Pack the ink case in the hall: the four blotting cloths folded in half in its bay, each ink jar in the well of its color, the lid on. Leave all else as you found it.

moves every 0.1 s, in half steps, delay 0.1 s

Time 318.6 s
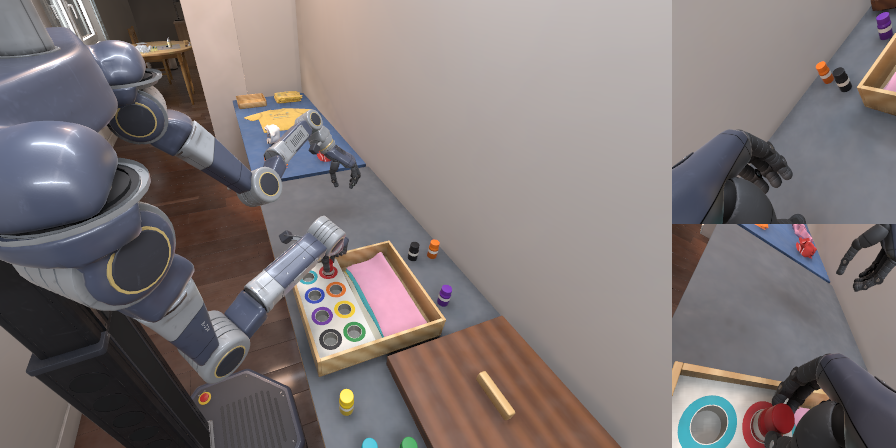C538 R491666405500600500512500599022t515528624i524566625m506565625r490543556l478542551e443627318 L503646480500600500400500506035t515478624i521428625m504428625r487428622l473426609e447610418

Rt500498500i500503500m500503500
Rt500497499i500504499m500504500
Rt500492499i500508500m500508500r500499502l500499501
Rt500492500m500508500r500496504l500500503
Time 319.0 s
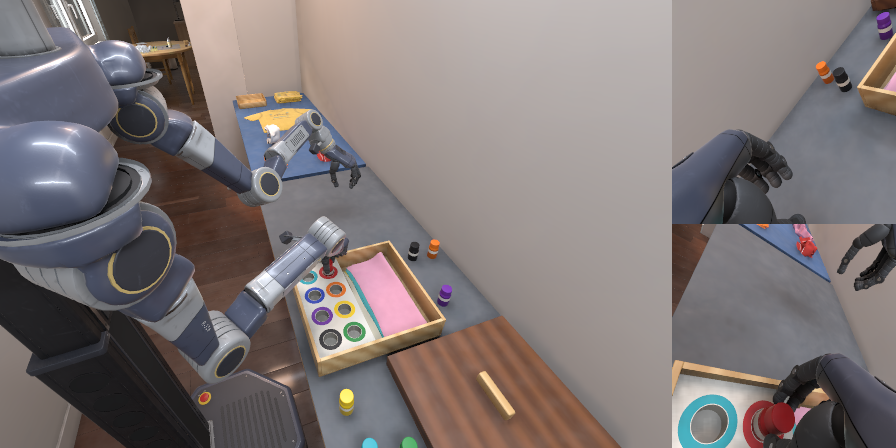C538 R491667405500600500512500599029t515525624i524570625m506569625r490543556l478542551e443628318 L503646480500600500400500506035t515478624i521428625m504428625r487428622l473426609e447610418

Rr500499505l500499504
Ri500502500r500499503
Rr500501504l501498504
hold
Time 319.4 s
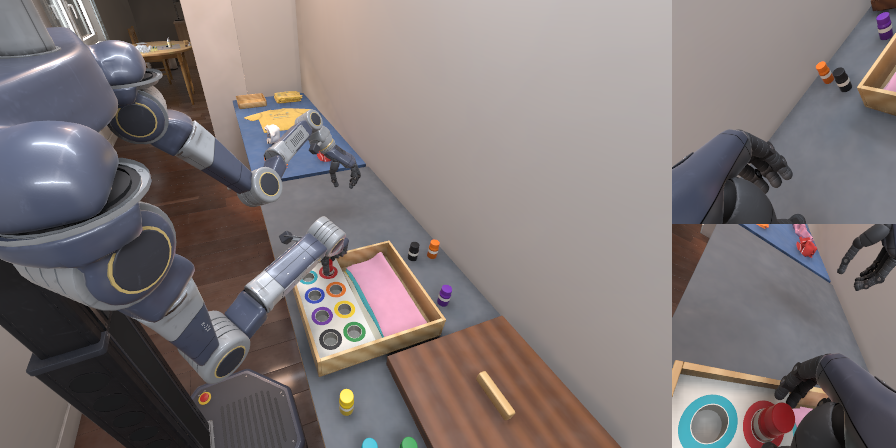C538 R491667405500600500512500599043t515518624i524576625m506576625r490541561l478540555e443628318 L503645480500600500400500506035t515478624i521428625m504428625r487428622l473426609e447610418

Rr500501503l501499503
Rr500500502
Rl500500502
Rr500499501
R498492498r500499501
R498480498
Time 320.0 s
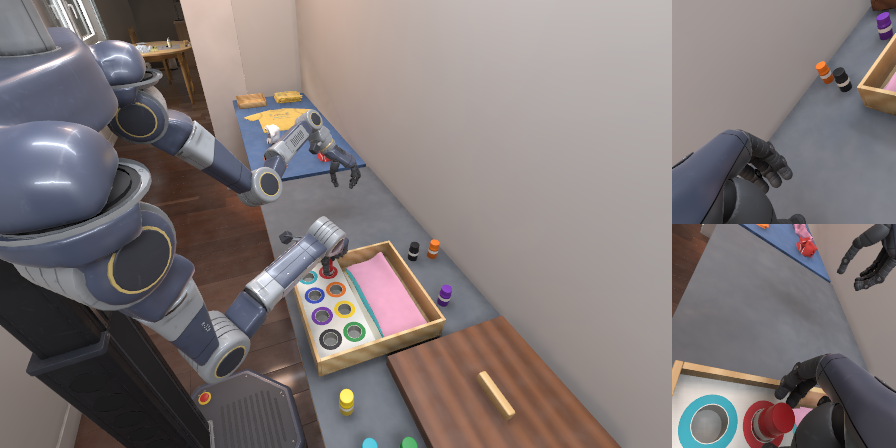C538 R491667405500600500512500599043t515518624i524576625m506576625r490541565l478539560e443628318 L503646480500600500400500506035t515478624i521428625m504428625r487428622l473426609e447610418

R499466494
R502458486
R507460465500506500500
R513468437500512500500
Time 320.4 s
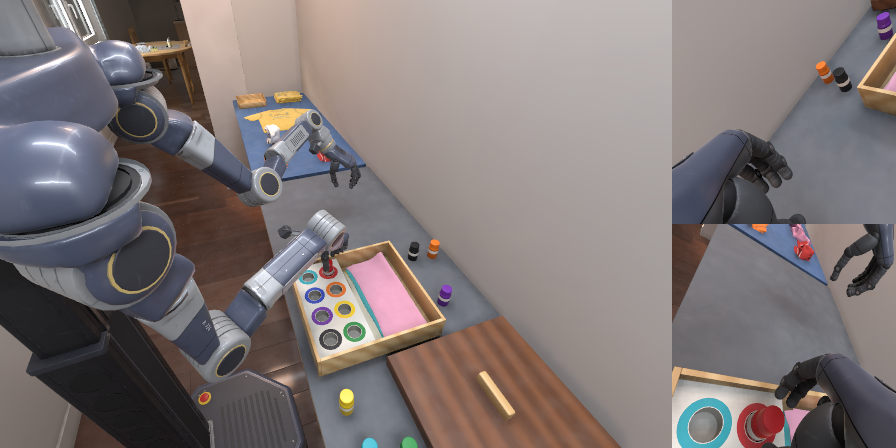C538 R491660403500600500512500599043t515518624i524576625m506576625r490540566l478539560e444627319 L503646480500600500400500506035t515478624i521428625m504428625r487428622l473426609e447610418

R516480417500516500500
R519488406500518500500
R518494402500518500500
R518498402500518500500
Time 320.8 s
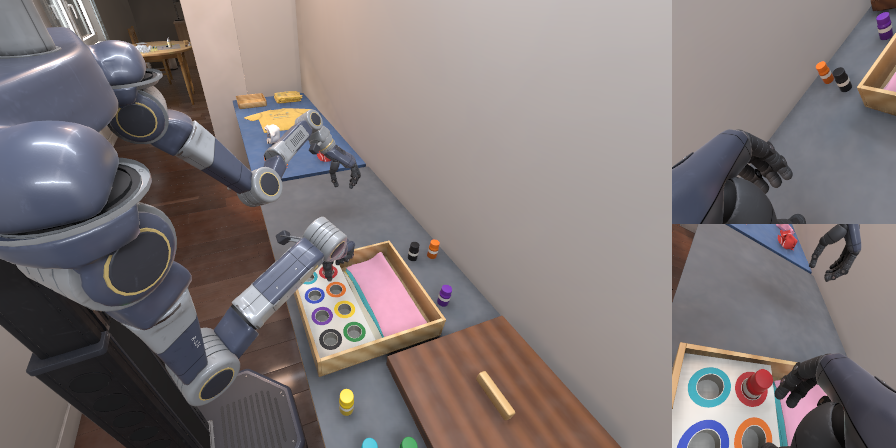C538 R495655385500600501525499597043t515518624i524576625m506576625r490540566l478539560e438629305 L503645480500600500400500506035t515478624i521428625m504428625r487428622l473426609e447610418

R518500402498520500500
R516500403498520500500
R516502403500520500500
R516502403500520500500
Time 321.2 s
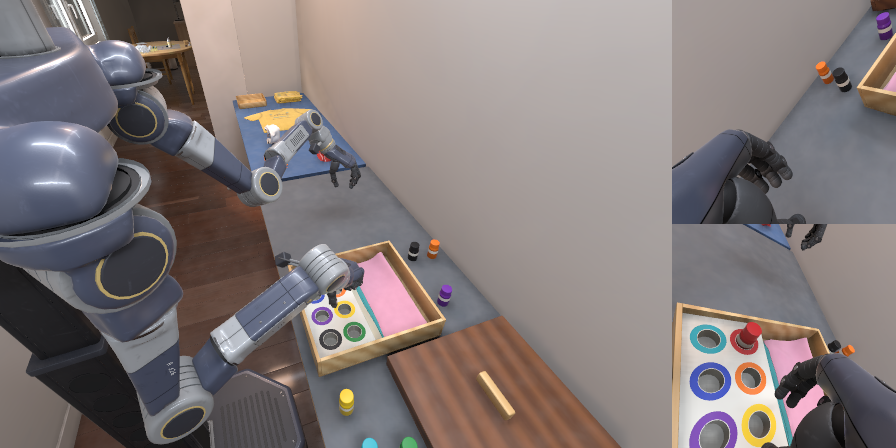C538 R499655363500600500539500592043t515518624i524576625m506576625r490540566l478539560e431629294 L503645480500600500400500506035t515478624i521428625m504428625r487428622l473426609e447610418

R517502405498522500500e470490460
R515504405498522500500
R514504403500520500500
R516504403500522500500
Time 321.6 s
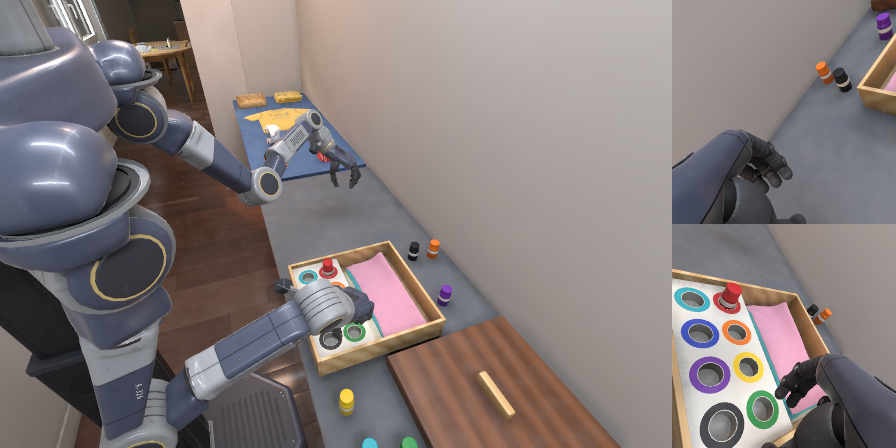C538 R502656345500600500552500586043t515518624i524576625m506576625r490540566l478539560e426627287 L503645480500600500400500506035t515478624i521428625m504428625r487428622l473426609e447610418

R516504403500522500500
R516504403500522500500
R517506405500520500500
R517508405498520500500
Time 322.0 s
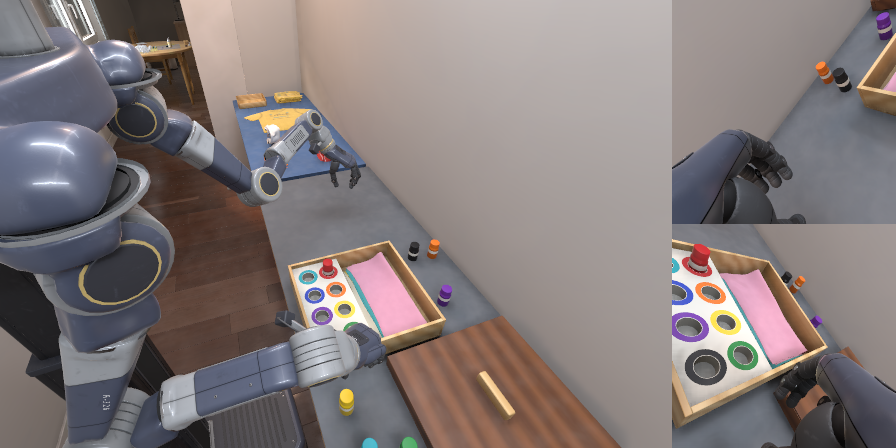C538 R506657324500600500565499576043t515518624i524576625m506576625r490540566l478539560e418624284 L503645480500600500400500506035t515478624i521428625m504428625r487428622l473426609e447610418

R517514405498522500500
R517522409500520500500e502504512
R515532421500518500500
R512544440498514500500
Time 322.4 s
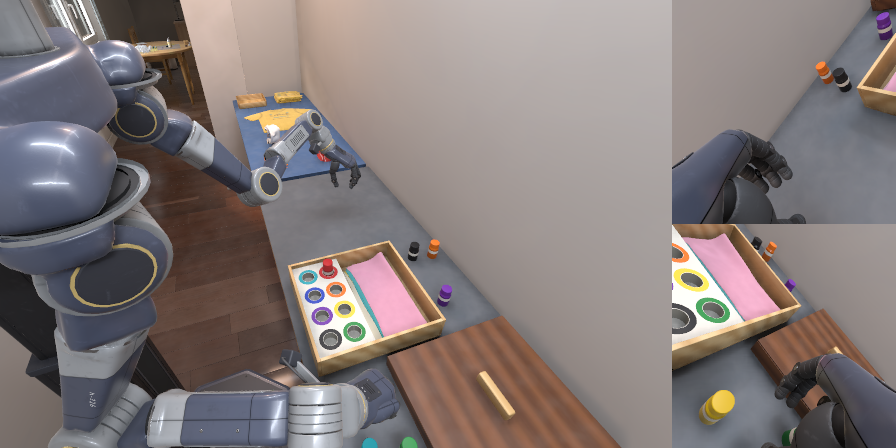C538 R510660303500600500576500565043t515518624i524576625m506576625r490540566l478539560e417624286 L503645480500600500400500506035t515478624i521428625m504428625r487428622l473426609e447610418

R506550459498508500500
R501546482
R499538496
R498530500
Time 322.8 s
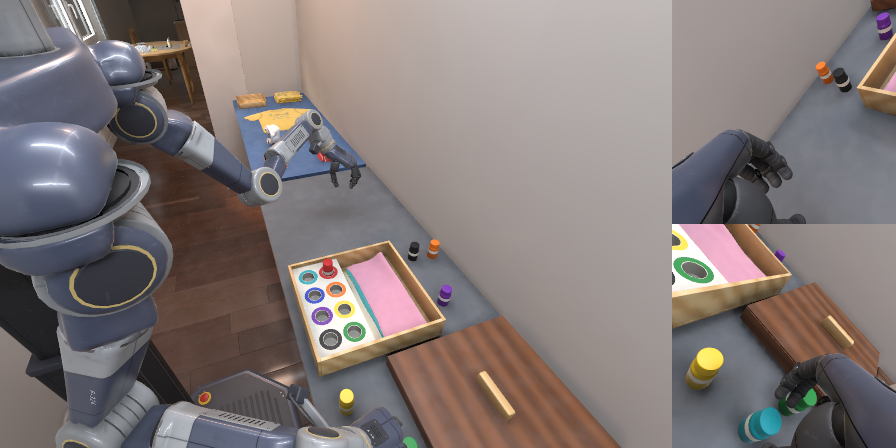C538 R512670294500600500580500560043t515518624i524576625m506576625r490540566l478539560e417625288 L503645480500600500400500506035t515478624i521428625m504428625r487428622l473426609e447610418

R498520500
hold
R498502498
hold
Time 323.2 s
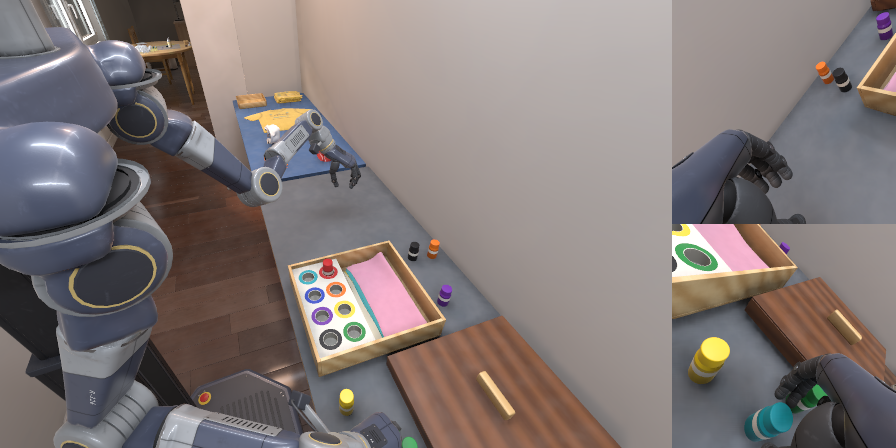C538 R512675294500600500580500560043t515518624i524576625m506576625r490540566l478539560e417625288 L503645480500600500400500506035t515478624i521428625m504428625r487428622l473426609e447610418

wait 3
R496498501
hold
R498500500
hold
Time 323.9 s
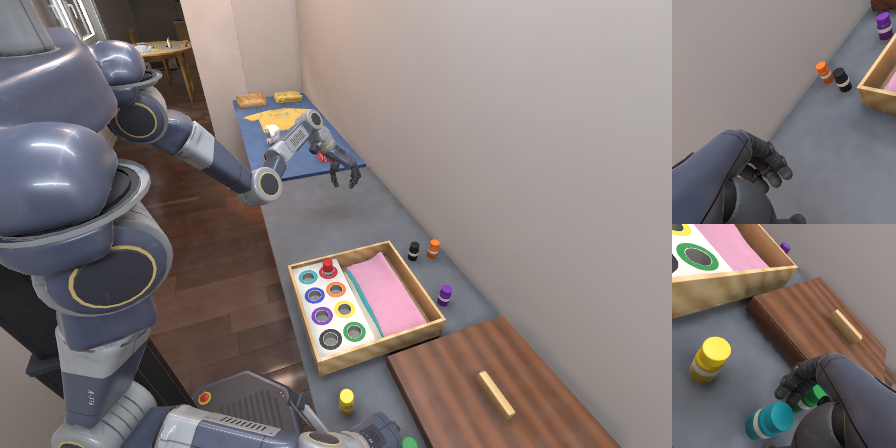C538 R511675294500600500580500560043t515518624i524576625m506576625r490540566l478539560e416624287 L503645480500600500400500506035t515478624i521428625m504428625r487428622l473426609e447610418

hold
R500498502t500501500
Rt500505499i499498500m500498499l501500499
R500500502t500504500i500497500m501497500l501500500
Rt500505500i500496500m501496500
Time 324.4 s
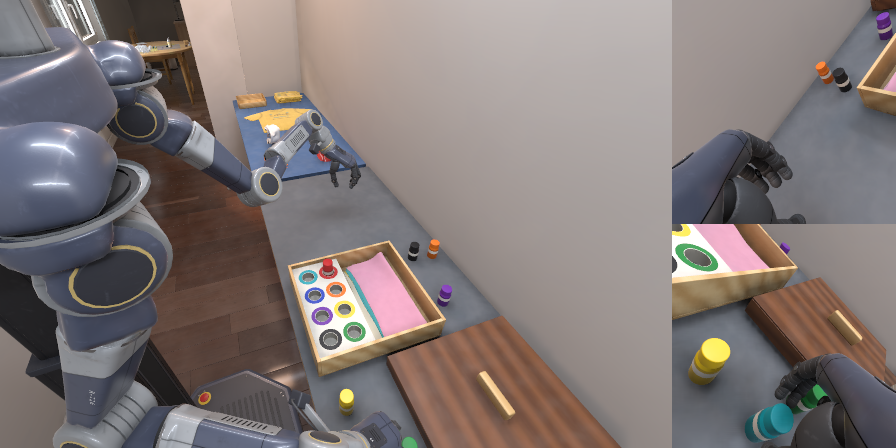C538 R512675294500600500580500560042t515519624i524576625m506576625r490540566l479539560e417625287 L503645480500600500400500506035t515478624i521428625m504428625r487428622l473426609e447610418

Ri500496500m500496500
R498498498t500504500i500496500m500495500
Rt500504500i500496500m500496500
Rt500504500i500496500m500496500
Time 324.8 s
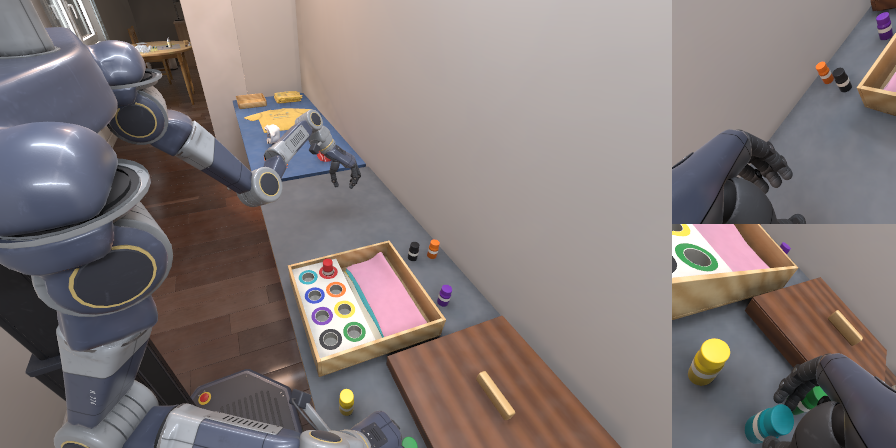C538 R512675294500600500580500560032t515524624i524571625m506570625r490540566l479539560e417625288 L503645480500600500400500506035t515478624i521428625m504428625r487428622l473426609e447610418

Rt500504500i500496500m500496500
Rt500504500i500496500m500496500
Rt500499500i500501500m500496500
Rt500503499i500499500m500499500
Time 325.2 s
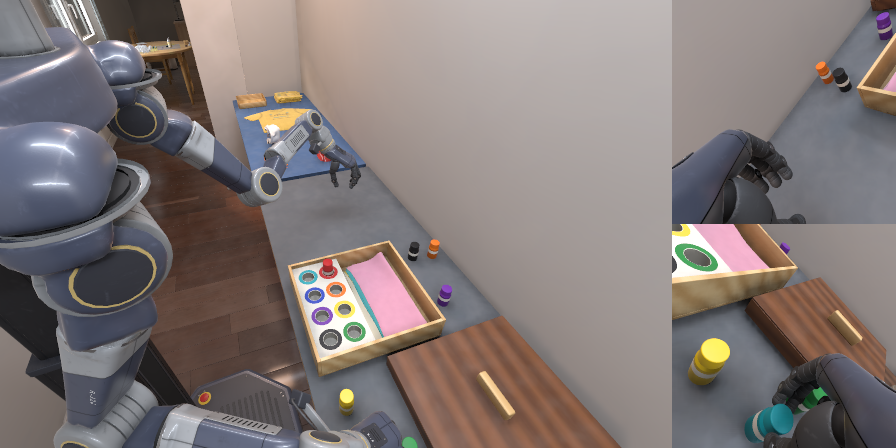C538 R512675294500600500580500560024t515527625i524567625m506566625r490540566l479539560e417625288 L503645480500600500400500506035t515478624i521428625m504428625r487428622l473426609e447610418

Rt500509498i499497499m500498499r500500499l500500498
Rt501511497i499496499m500497498r500500497l500500497
Rt501508498
Rt501508498r500500497l501500497
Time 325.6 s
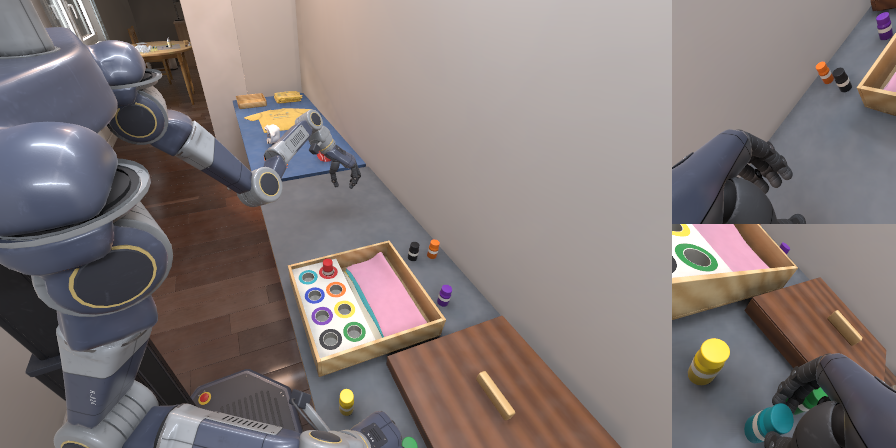C538 R512675294500600500580500560023t515528624i524567625m506566625r490540564l479539558e417625288 L503645480500600500400500506035t515478624i521428625m504428625r487428622l473426609e447610418

Ri500495499r500500497
Rl501501498
R498496500t500509498r500500497l500500498
R498484500m500496499l500500498
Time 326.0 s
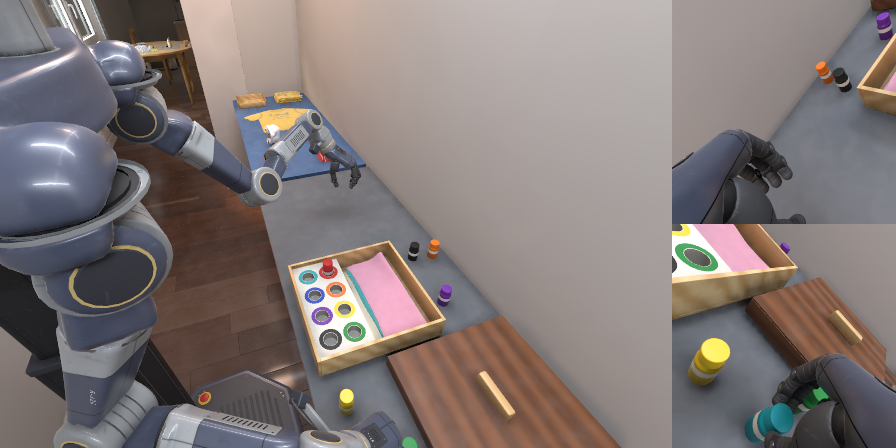C538 R512675294500600500580500560023t515528624i524567625m507566625r490540561l479540555e417625287 L503645480500600500400500506035t515478624i521428625m504428625r487428622l473426609e447610418

R498470500r500501497l500500498
R498454498l500501498
R496444503t501510498i499495499m499495498
R491434522500494500500i499494499m499494498r499501499l500501499
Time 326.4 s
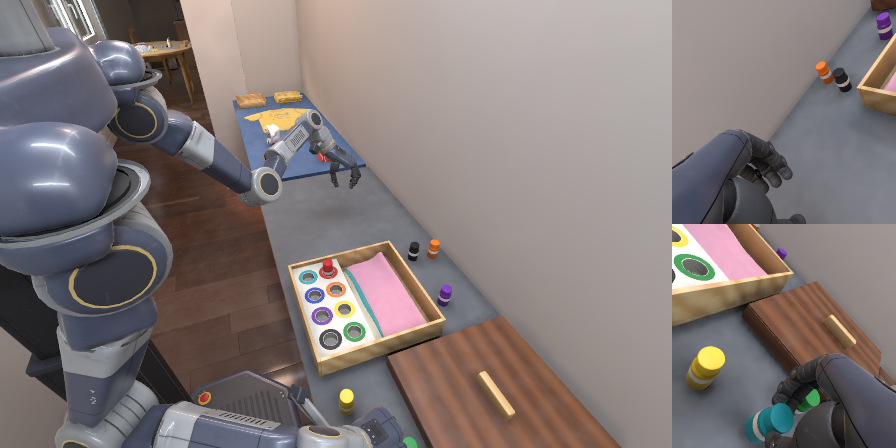C538 R512667294500600499580500560023t515528624i524567625m507566625r490541557l479540552e417625288 L503645480500600500400500506035t515478624i521428625m504428625r487428622l473426609e447610418

R482432543500486500500t501512497l500501499
R471446567500478500500i499493498m500494498r500501499
R465464582500474500500r500501499l500501499
R462482590502474500500i499494498
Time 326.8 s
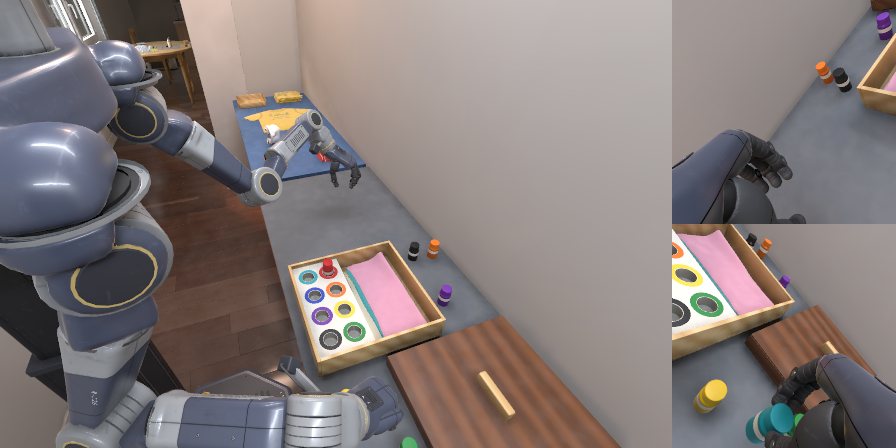C538 R508656303500600499574500567022t515529624i524566625m506565625r490542557l478541551e417625287 L503645480500600500400500506035t515478624i521428625m504428625r487428622l473426609e447610418

R461492595502474500500
R463498594500474500500e506494475
R465498596500476502500e518502483
R465498596502478500500
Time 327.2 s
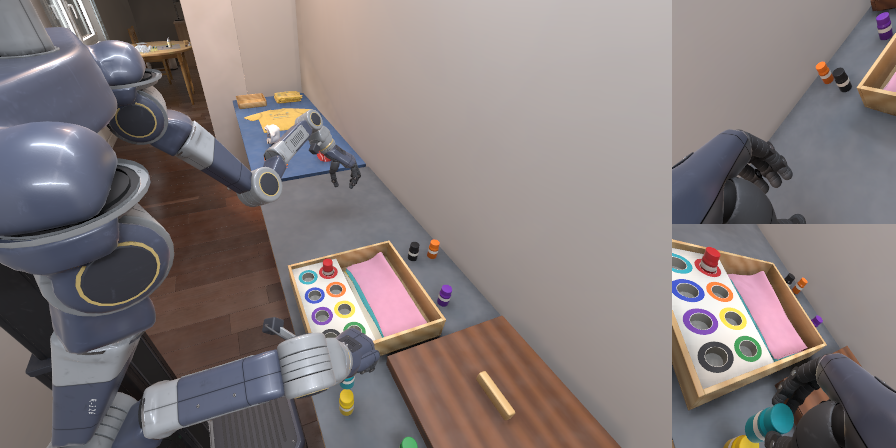C538 R501653324501600499560500580022t515529624i524566625m506565625r490542556l478542551e416623281 L503645480500600500400500506035t515478624i521428625m504428625r487428622l473426609e447610418

R465498596502478500500
R465498596502478500500
R465498596500478500500
R465498596500478500500
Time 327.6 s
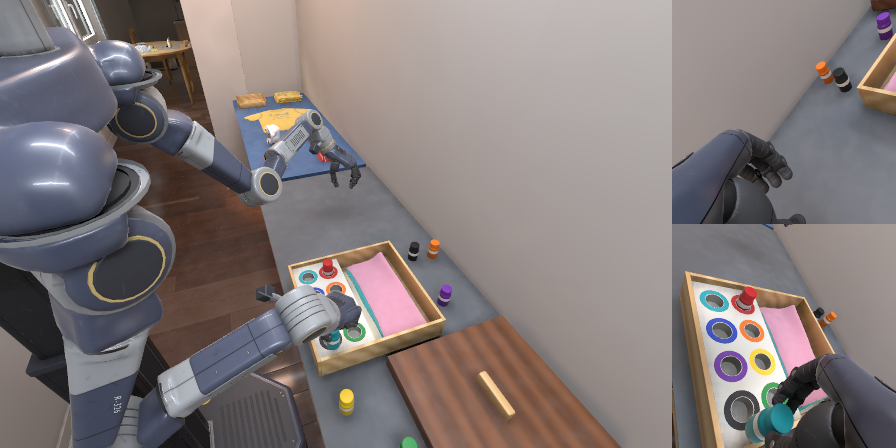C538 R494653345500600500545500589022t515529624i524566625m506565625r490542556l478542551e422624281 L503645480500600500400500506035t515478624i521428625m504428625r487428622l473426609e447610418

R467498596502480500500
R467498596502482500500
R465498596500482500500
R465498596500482500500
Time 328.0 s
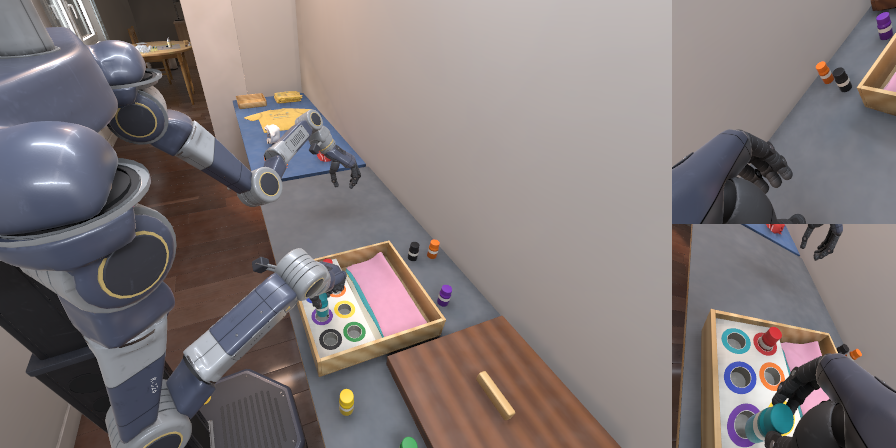C538 R486653369500600500529500596022t515529624i524566625m506565625r490542556l478542551e432628292 L503645480500600500400500506035t515478624i521428625m504428625r487428622l473426609e447610418

R467500594502482500500
R470508585502484500500
R474516572502488500500
R478518558502490500500
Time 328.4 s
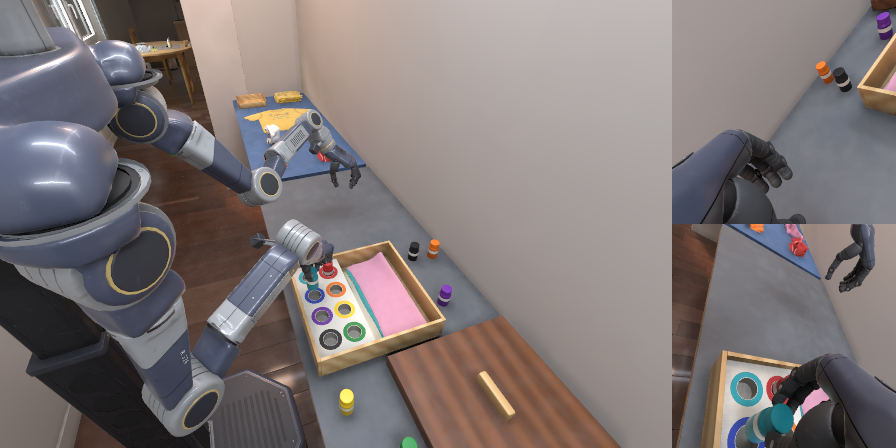C538 R480654387500600499518501598022t515529624i524566625m506565625r490542556l478542551e437629301 L503646480500600500400500506035t515478624i521428625m504428625r487428622l473426609e447610418

R484518543502492500500
R488514530
R491510522500498500500
R494504511500498500500
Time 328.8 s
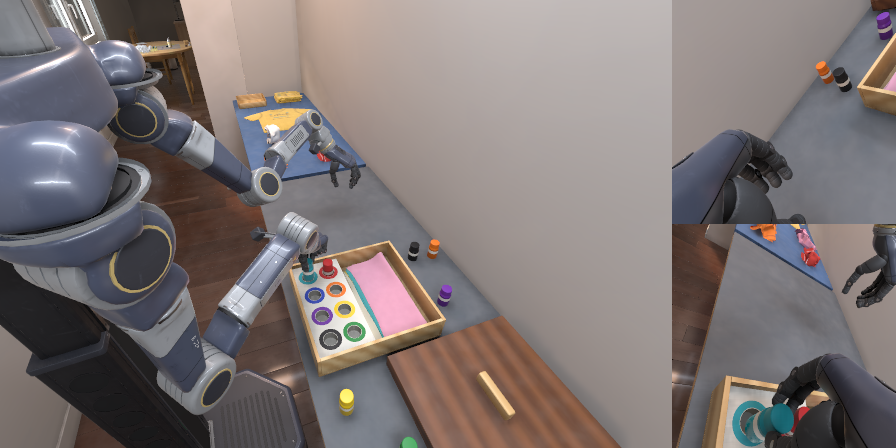C538 R476658398500600500513500599022t515529624i524566625m506565625r490542556l478542551e440629307 L503646480500600500400500506035t515478624i521428625m504428625r487428622l473426609e447610418

hold
hold
hold
hold
hold
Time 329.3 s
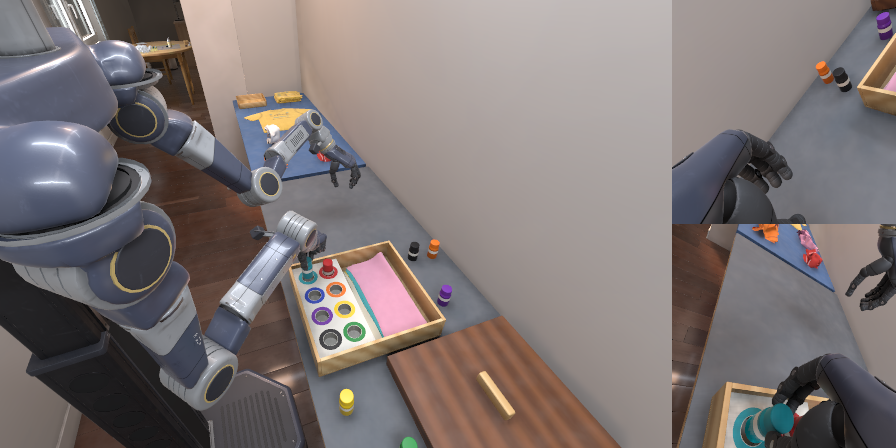C538 R476659400500600500512500599022t515529624i524566625m506565625r490542556l478542551e440629308 L503645480500600500400500506035t515478624i521428625m504428625r487428622l473426609e447610418

R499500496
hold
R499498496
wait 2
R498502498
R498504500
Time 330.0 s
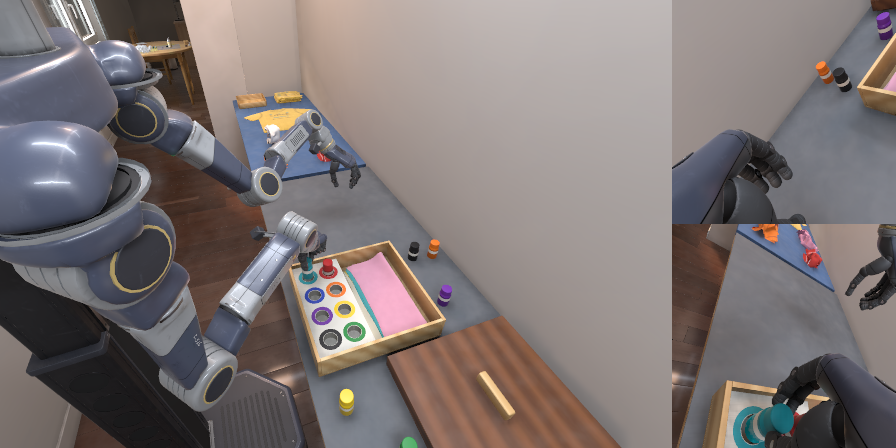C538 R476659399500600500512500599022t515529624i524566625m506565625r490542556l478542551e440629308 L503645480500600500400500506035t515478624i521428625m504428625r487428622l473426609e447610418

R498506500
R500506498
R500506498
R498506498
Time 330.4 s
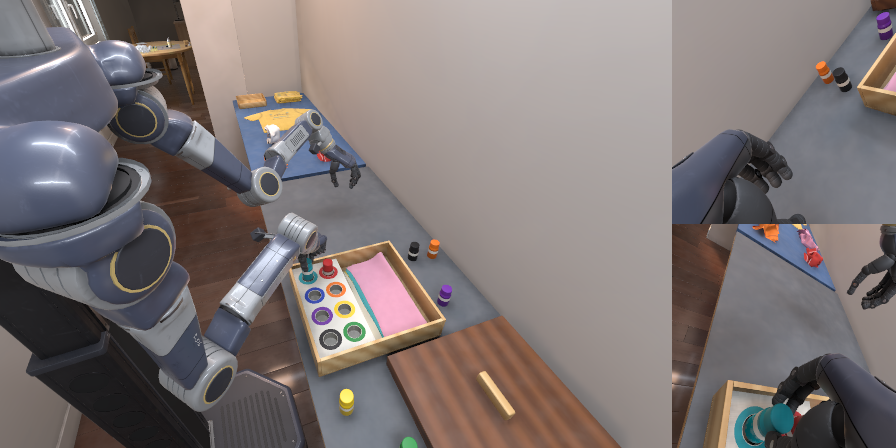C538 R476660400500600500512500599022t515529624i524566625m506565625r490542556l478542551e440629308 L503646480500600500400500506035t515478624i521428625m504428625r487428622l473426609e447610418

R498508498
R497512496
R499514496
R500514498
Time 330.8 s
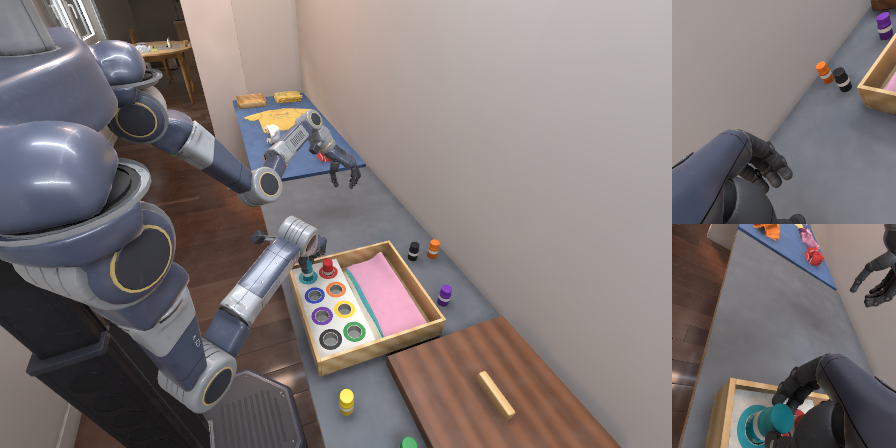C538 R476663400500600500512500599022t515529624i524566625m506565625r490542556l478542551e440629307 L503645480500600500400500506035t515478624i521428625m504428625r487428622l473426609e447610418

R500512498
R498510498
R498506498
R498504498
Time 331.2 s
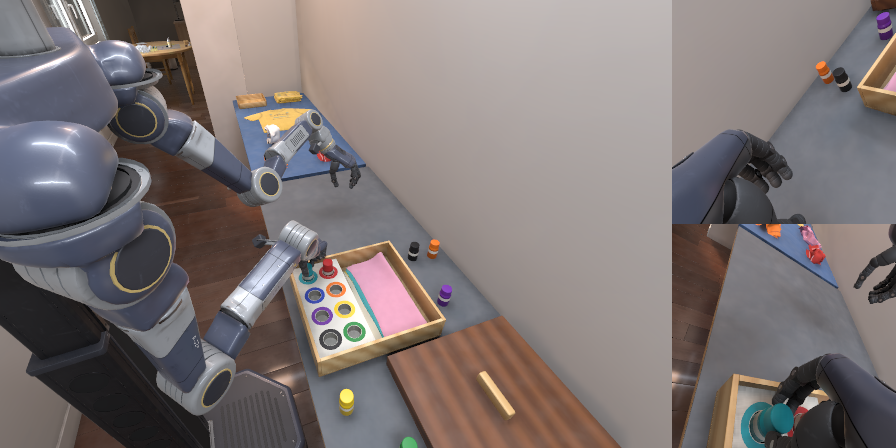C538 R476666400500600500512500599022t515529624i524566625m506565625r490542556l478542551e440629307 L503646480500600500400500506035t515478624i521428625m504428625r487428622l473426609e447610418

hold
R499502496
hold
hold
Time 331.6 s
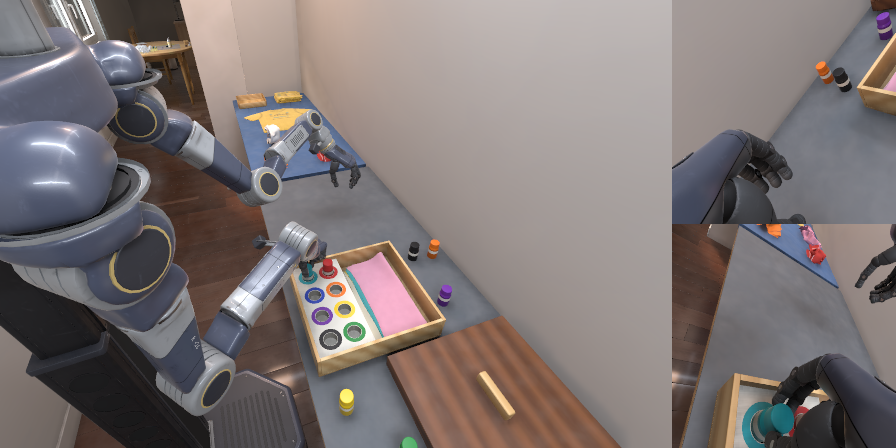C538 R476666400500600500512500599022t515529624i524566625m506565625r490542556l478542551e440629307 L503645480500600500400500506035t515478624i521428625m504428625r487428622l473426609e447610418

Rt501509498i499495499m500496499
Rt500503500i500498500m500499500
Rt500499500i500501500m500501500
Rt500498500i500502500m500502500
Rt500497500i500503500m500503500
Rt500496500i500504500m500504500
Rt500491500i500509500m500509500r500500503l500498504
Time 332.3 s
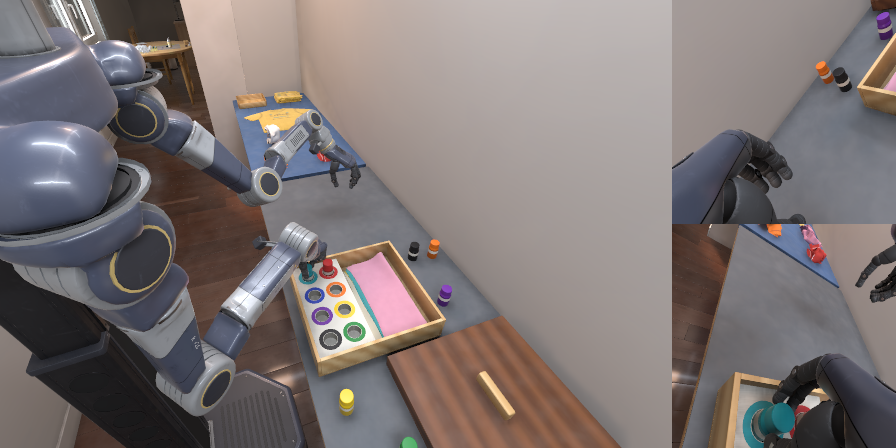C538 R476666399500600500512500599028t515526625i524569625m506568625r490542556l478542551e439629306 L503646480500600500400500506035t515478624i521428625m504428625r487428622l473426609e447610418

Ri500506500r500499504l500499503
Rr500498507l501498506
Ri500501500r500500504l501500503
Rr500500504l500500503
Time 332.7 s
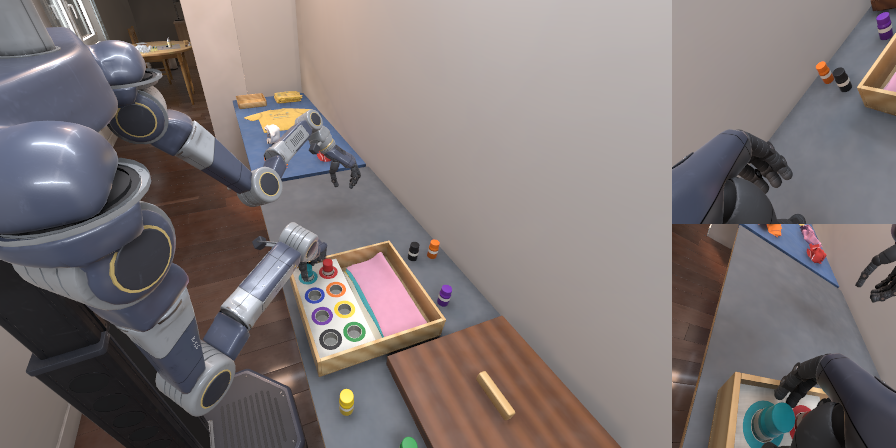C538 R476666399500600500512500599043t515518625i524576625m506576625r490541562l478540556e439629306 L503645480500600500400500506035t515478624i521428625m504428625r487428622l473426609e447610418

Rr500500502l500500502
Rr500500502
Rr500500502
Rr500499501l501500501
R498496498r500499501
R498484498
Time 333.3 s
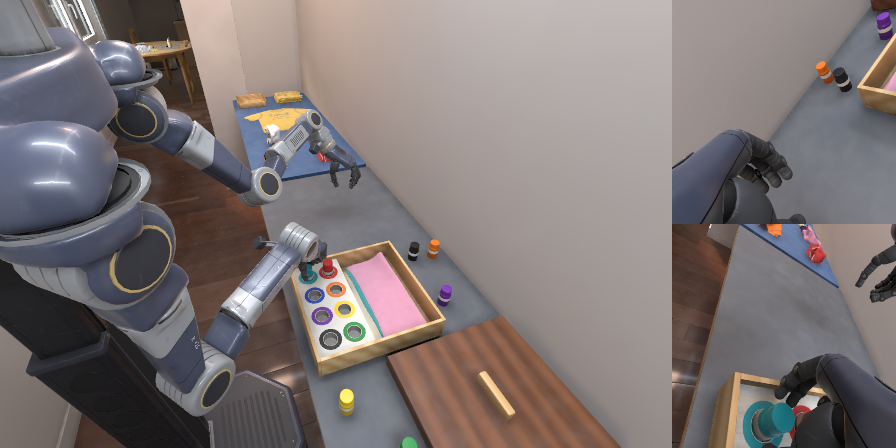C538 R476666399500600500512500599044t515517624i524576625m506576625r490541566l479540559e439629306 L503645480500600500400500506035t515478624i521428625m504428625r487428622l473426609e447610418

R499472496l500499501
R502462488500502500500
R507458477500504500500
R515466449500510500500
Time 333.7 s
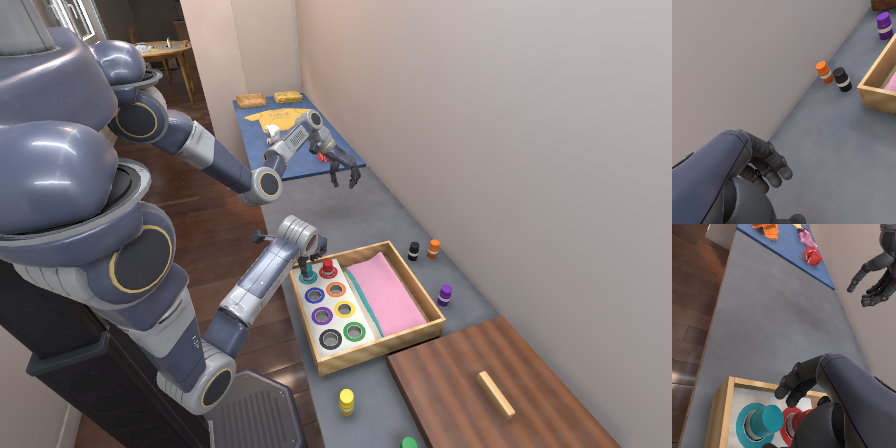C538 R477659397500600500513500599044t515517624i524576625m506576625r490540566l479539560e440629306 L503646480500600500400500506035t515478624i521428625m504428625r487428622l473426609e447610418

R523478424500516500500
R527486409500520500500
R528492403500520500500
R530498403500520500500
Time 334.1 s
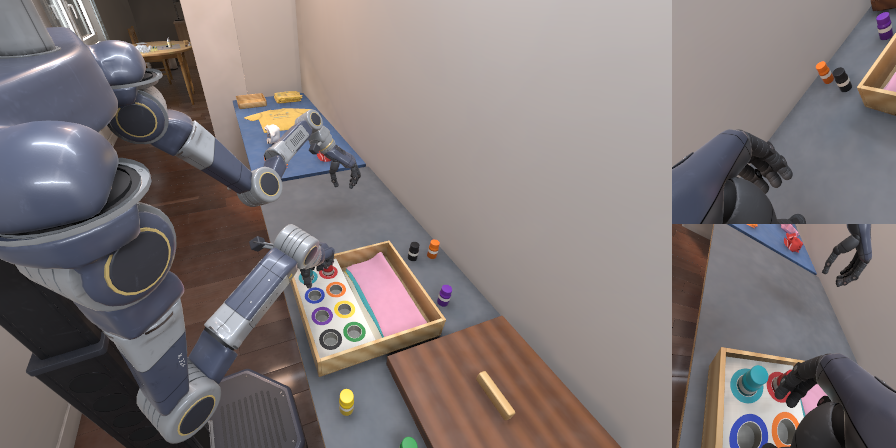C538 R482655379500600500527500596044t515517624i524576625m506576625r490540566l479539560e434629294 L503645480500600500400500506035t515478624i521428625m504428625r487428622l473426609e447610418

R531500405500520500500
R531500405498520500500e471488450
R531502405498522500500
R529502405500522500500
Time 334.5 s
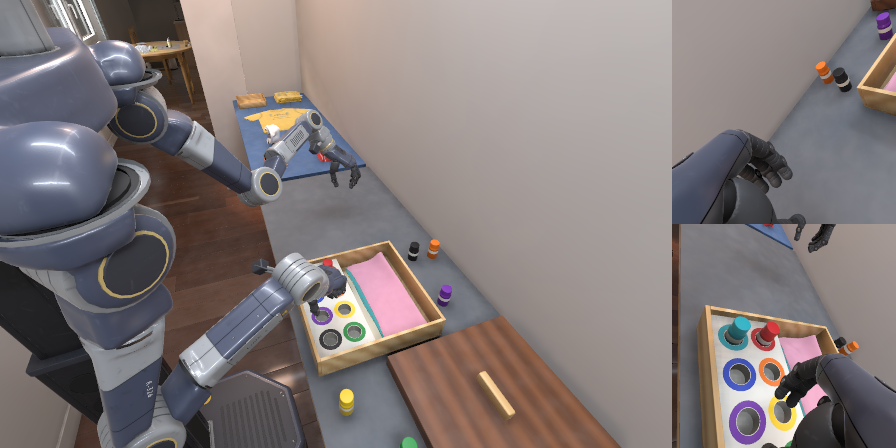C538 R489655358500600500542500591044t515517624i524576625m506576625r490540566l479539560e427626283 L503645480500600500400500506035t515478624i521428625m504428625r487428622l473426609e447610418

R531502405500522500500
R531502405500520500500
R531502405498520500500
R531502405498522500500
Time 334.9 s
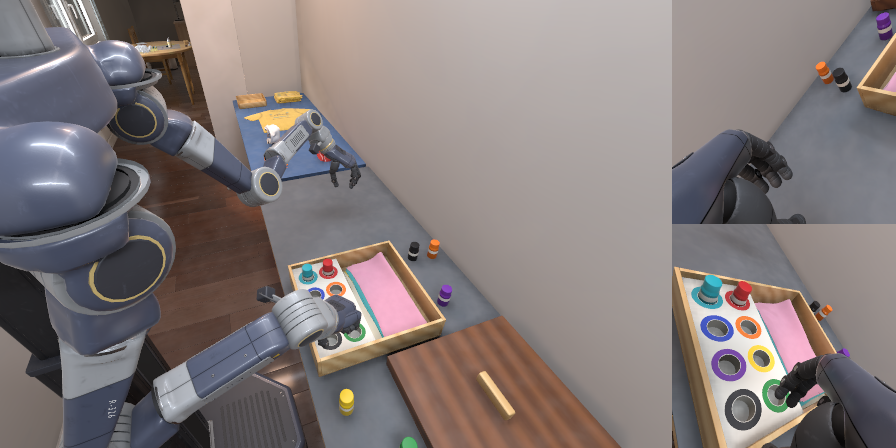C538 R496656337500600500556500583044t515517624i524576625m506576625r490540566l479539560e418622278 L503645480500600500400500506035t515478624i521428625m504428625r487428622l473426609e447610418

R529504405500522500500
R529504405500522500500e482494501
R530504403500522500500
R531506405500520500500
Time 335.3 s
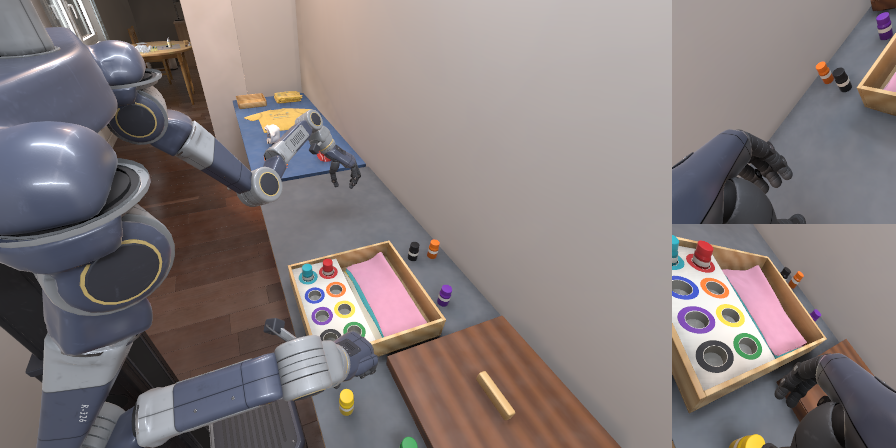C538 R502656319500600500567500574044t515517624i524576625m506576625r490540566l479539560e414621278 L503645480500600500400500506035t515478624i521428625m504428625r487428622l473426609e447610418

R529506405498520500500
R529508405498520500500
R529510405500520498500
R529514407500518498500e530516526
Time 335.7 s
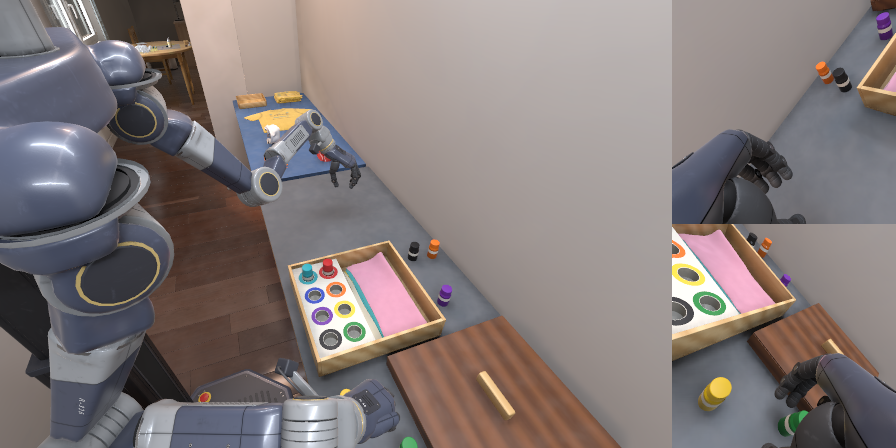C538 R510659295500600500579500561044t515517624i524576625m506576625r490540566l479539560e416624284 L503645480500600500400500506035t515478624i521428625m504428625r487428622l473426609e447610418

R526520411498516500500e538516525
R520536426498514500500
R514548443498512500500
R508548469
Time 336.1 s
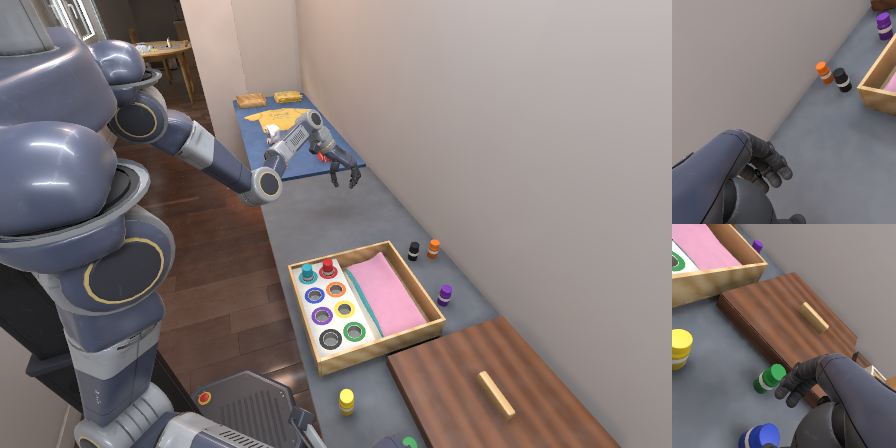C538 R514665280500600500585500553044t515517624i524576625m506576625r490540566l479539560e422626288 L503645480500600500400500506035t515478624i521428625m504428625r487428622l473426609e447610418

R503544490
R498536498
R498526498
R498514498
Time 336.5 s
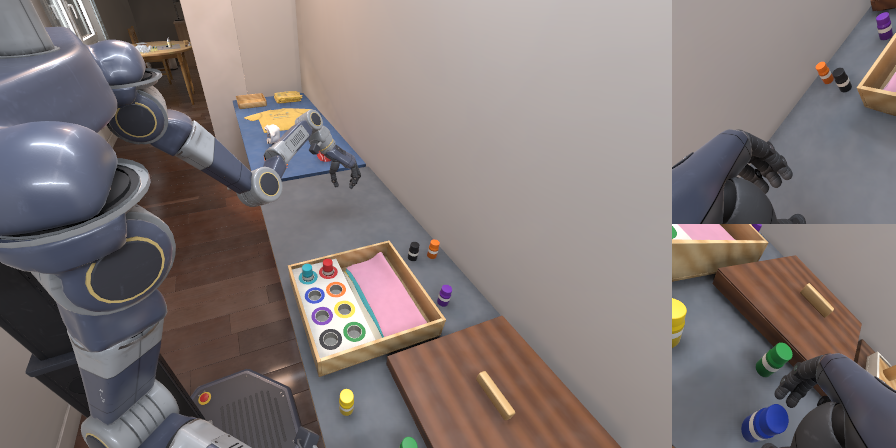C538 R515674278500600500585500552044t515517624i524576625m506576625r490540566l479539560e423626289 L503645480500600500400500506035t515478624i521428625m504428625r487428622l473426609e447610418

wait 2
R498498500
Rt500501500
R496498503t501505500i499498500m500498500l500500499
Rt500504500i500497500m500497500l500501500
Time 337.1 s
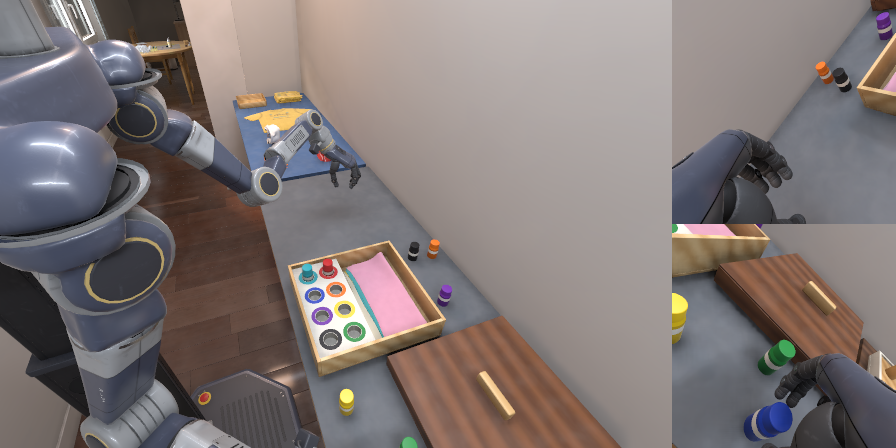C538 R515675278500600499585500552044t515518625i524576625m506576625r490540566l479539560e423626289 L503645480500600500400500506035t515478624i521428625m504428625r487428622l473426609e447610418

Rt500505500i500495500m500495500
R498500502t500505500i500495500m500495500
Ri500495500m500495500
Rt500504500i500495500m500495500l500499500
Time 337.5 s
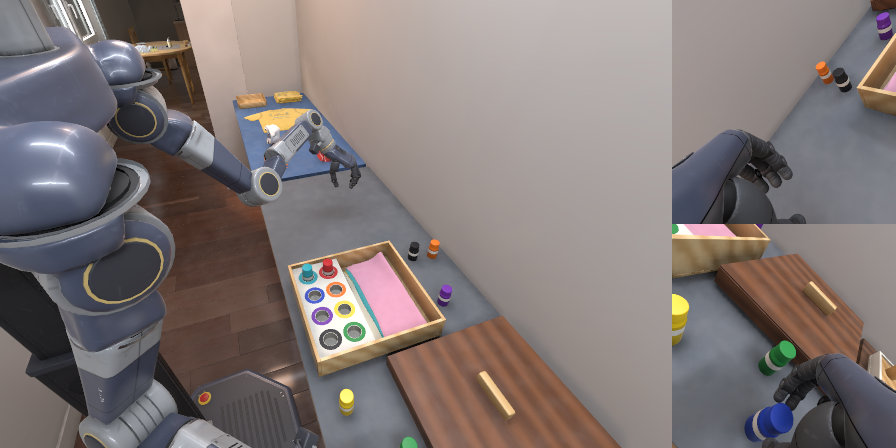C538 R515675278500600499585500552033t515523625i524571625m506571625r490540566l478540560e423626289 L503645480500600500400500506035t515478624i521428625m504428625r487428622l473426609e447610418

Rt500505500i500495500m500495500
Ri500495500m500495500
Rt500502500i500495500m500495500
Rt500503499i500499500m500499500
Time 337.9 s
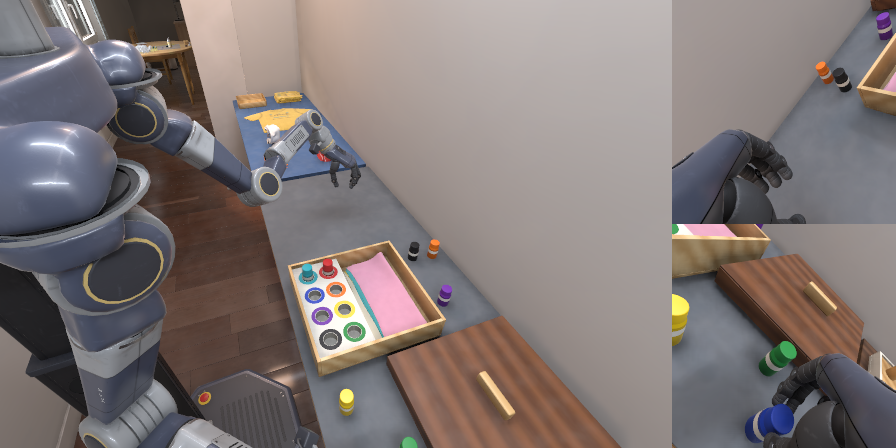C538 R515675278500600499585500552024t515527625i524566626m506566625r490540566l478539560e423626289 L503645480500600500400500506035t515478624i521428625m504428625r487428622l473426609e447610418

Rt501509498i499498499m500498499r500500498l501501498
Rt501515496i499496498m500496498r500500497
Ri499494498m500495497r500500497l501501497
Ri499492498m500493497r500500497
